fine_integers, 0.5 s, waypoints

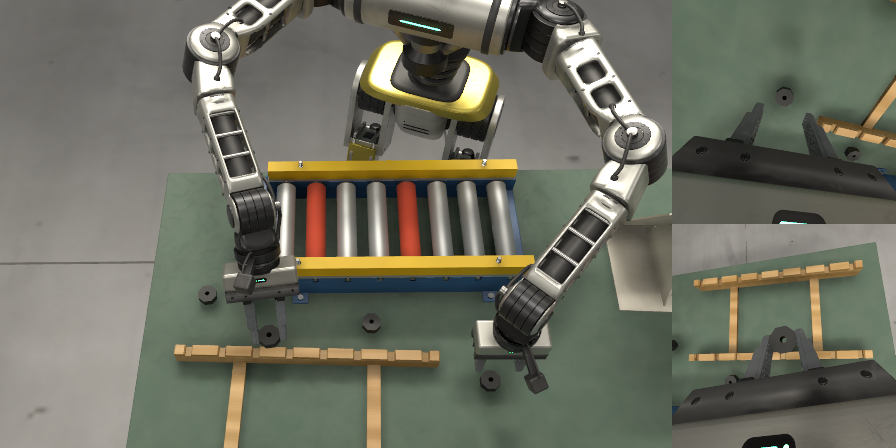R 673 -65 170, 50 27 -82, 47 -88 0, 32. L 564 294 96, 0 0 -100, 35 -94 0, 56. Base. Camera 1064 203 1204, -50 -20 -84, -35 94 -1
67277,-6531,17023,-27798,-6883,-8711,3243,56374,29449,9641,-30907,-5518,-11,5560,0,0,0

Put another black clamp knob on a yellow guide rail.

67277,-6531,17023,-27798,-6883,-8711,2244,56378,29440,6811,-30931,-5550,8,5560,0,0,0
